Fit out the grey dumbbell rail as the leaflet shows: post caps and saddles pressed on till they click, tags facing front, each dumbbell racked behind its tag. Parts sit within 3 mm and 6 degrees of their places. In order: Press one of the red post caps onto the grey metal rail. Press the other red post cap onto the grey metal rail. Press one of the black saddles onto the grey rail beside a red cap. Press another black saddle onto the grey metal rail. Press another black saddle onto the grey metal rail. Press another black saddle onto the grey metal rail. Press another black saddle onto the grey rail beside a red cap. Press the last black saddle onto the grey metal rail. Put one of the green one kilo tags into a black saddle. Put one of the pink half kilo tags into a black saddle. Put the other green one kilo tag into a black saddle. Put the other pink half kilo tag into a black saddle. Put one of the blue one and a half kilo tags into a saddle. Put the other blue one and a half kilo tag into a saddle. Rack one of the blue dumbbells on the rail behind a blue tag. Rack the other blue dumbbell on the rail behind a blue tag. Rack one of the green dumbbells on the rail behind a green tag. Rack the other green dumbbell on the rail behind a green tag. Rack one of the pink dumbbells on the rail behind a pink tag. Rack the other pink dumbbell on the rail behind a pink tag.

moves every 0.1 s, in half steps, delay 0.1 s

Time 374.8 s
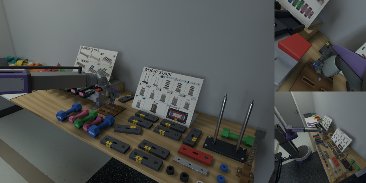C525 R457651530500600499554501584002t515538622i524556621m507554624r492531578l482532570e425596490

Ri500501500
Ri500497499
Ri500496499
Ri500503501
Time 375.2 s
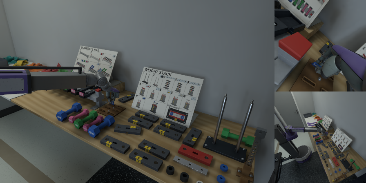C525 R457651530500600499554501584003t515536622i524555621m507554623r492531578l482532570e425596490

Ri500503501
Ri500499500
Rt500502500i500499500
Rt501507498i499497499m499497499r500500499l501500500
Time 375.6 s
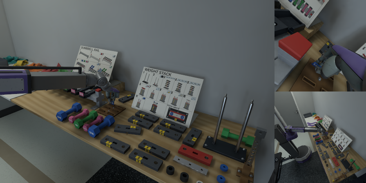C525 R457651530500600499554501584004t515536622i524556621m507554623r492531578l482532570e425596490

Rt501511496i499496499m499495498r500499496l501500497
Rt501512495i499495498m499493497l502499496
Rr500499496
Rt501511496m500492496r500499496l502499496
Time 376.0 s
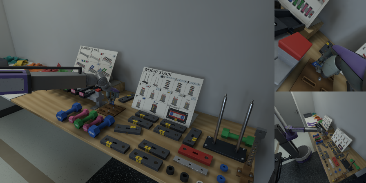C525 R457651530500600499554501584000t515539621i524554621m506554623r492530575l483531567e425596490

Rr500499496l501499496
Rr500499496l501499496
Rm499493497r500499496l501499496
R499494498r500499496l501500497
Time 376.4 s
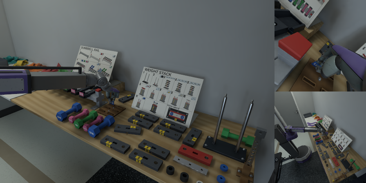C525 R457651530500600499554501584000t515539622i524554621m507553623r492529571l484530562e425596490

R499488498
R499480498r500499496l500501498
R499476498
R499476498
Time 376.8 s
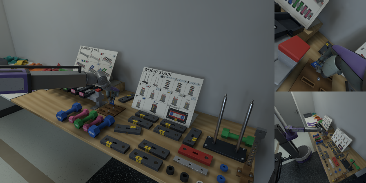C525 R457649530500600500554500584000t515539622i524554621m507553623r492528568l484530559e425595490

R500472500r500500497l500501499
R502456499
R499436498
R496420498
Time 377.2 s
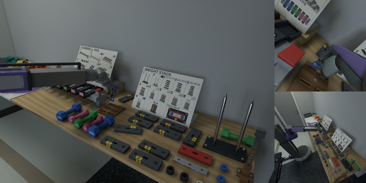C525 R457642530500600499554500584000t515539622i524554621m507553623r492528565l483531557e425590490

R493408501r499501498
R479408506
R459416513
R432434522
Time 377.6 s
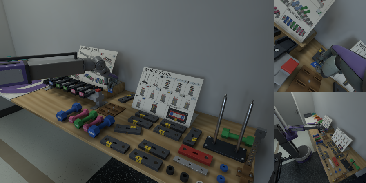C525 R455624531500600500554500584000t515539622i524554621m507553623r492529564l483531557e423575491

R412452528500498497500
R393474536
R379488539499500498500
R372498542499500498500
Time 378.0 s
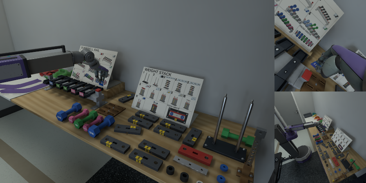C525 R436616537502600500553500585000t515539622i524554621m507553623r492529564l483531557e408567494

R372498542499500498500
R372500542499500498500
R372498542499500498500
R372498542t500510496m499492496
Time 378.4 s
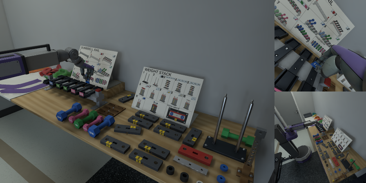C525 R410616546503600498554499584000t515539622i524554621m507553623r492529564l483531557e384566501

R374498541499500498500
R372498542
R374498541499498498500
R374498541499498498500
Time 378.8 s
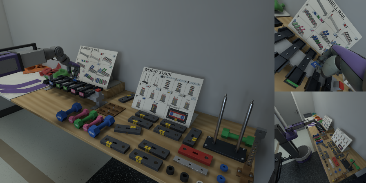C525 R384616555505600497554499584000t515539622i524554621m507553623r492529564l483531557e361567508

R374498541
R374498541497500500500
R375498543
R375498543499500498500
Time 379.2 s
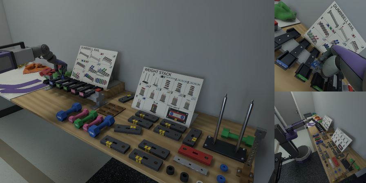C525 R358616564507600496554500584000t515539622i524554621m507553623r492529564l483531557e338566515

R376500541
R377508539499500498500
R384520538
R400536532
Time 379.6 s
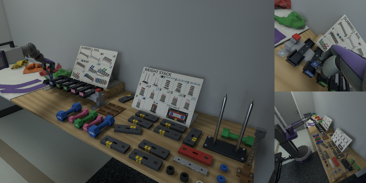C525 R333617573509600495554500584000t515539622i524554621m507553623r492529564l483531557e316567524

R421546526500498500500
R446540516
R466528509500500500500
R485512504
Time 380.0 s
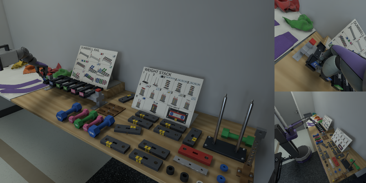C525 R318626578509599495553500585000t515539622i524554621m507553623r492529564l483531557e302574530

hold
hold
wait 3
R503498497
hold
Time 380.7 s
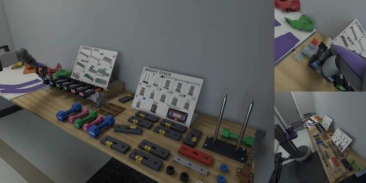C525 R317627579509599495554500584000t515539622i524554621m507553623r492529564l483531557e300575530

hold
hold
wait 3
R504500499494490499500
R507500502488482502500
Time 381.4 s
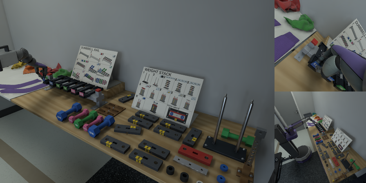C525 R317627579509599494553500585000t515539622i524554621m507553623r492529564l483531557e300576530

R507500502490486500500i499496499m498491495
R503500500
R502502499
R503504497
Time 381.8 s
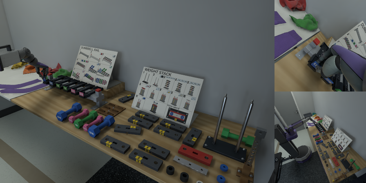C525 R318627579510599490546505589000t515539622i524554621m506552622r492529564l483531557e303575533

R504504499
R504504499m499493497
R504504499
R504504499
